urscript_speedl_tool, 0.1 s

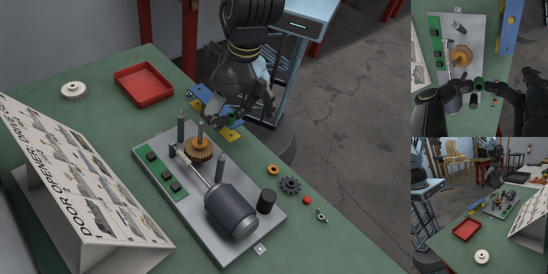R 92 506 501, 0 100 0, 79 0 61, 17, tips 0 -22 157, 30 98 175, 0 18 160, -30 95 177. Camera 676, 5 75 66, 100 -7 0

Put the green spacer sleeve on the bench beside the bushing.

speedl(in_tool([-0.085, 0.139, 0.176, 0.00, 0.00, 0.00]), a=5)
rq_move(252)
set_thumb([0.000, 0.000, 0.000])
set_index([0.000, 0.000, 0.000])
set_middle([0.000, 0.000, 0.000])
set_ring([0.000, 0.000, 0.000])
